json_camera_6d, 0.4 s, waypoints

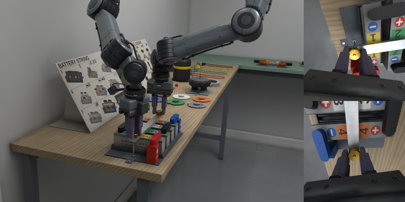R 29 39 1366, -3 96 28, -98 -9 20, 26. L -59 105 1136, -4 96 29, 65 -20 73, 26. Base. Camera 516, 3 -96 -29
{"right": {"position": [0.029, 0.039, 1.366], "rotation": [-0.213, 0.271, -0.939, -0.976, -0.089, 0.196], "gripper": 0.026}, "left": {"position": [-0.059, 0.105, 1.136], "rotation": [-0.759, -0.219, 0.613, 0.650, -0.197, 0.734], "gripper": 0.026}, "base": [0.000, 0.000, 0.000]}

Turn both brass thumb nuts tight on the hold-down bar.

{"right": {"position": [0.028, 0.038, 1.368], "rotation": [-0.924, 0.079, -0.374, -0.381, -0.273, 0.883], "gripper": 0.013}, "left": {"position": [-0.058, 0.104, 1.135], "rotation": [0.098, -0.281, 0.955, 0.995, 0.063, -0.083], "gripper": 0.013}, "base": [0.000, 0.000, 0.000]}
